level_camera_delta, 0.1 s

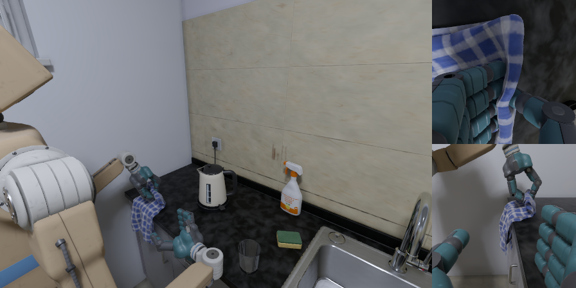R -214 630 707, -70 7 71, 71 0 70, 109, tips 0 -69 181, 43 66 184, 14 66 184, -14 66 184, -43 66 184. L -376 649 1024, 33 91 25, 74 -41 53, 0, tips 0 14 177, 43 -8 183, 14 -8 183, -14 -8 183, -43 -7 183. Camera 1515, -1 34 94, 100 3 0

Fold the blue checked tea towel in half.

R500500500500500500501t500499500i500500500m500500500r500500500l500500500 L517501517497500503500t500482492i500510496m500509496r500509496l500510496
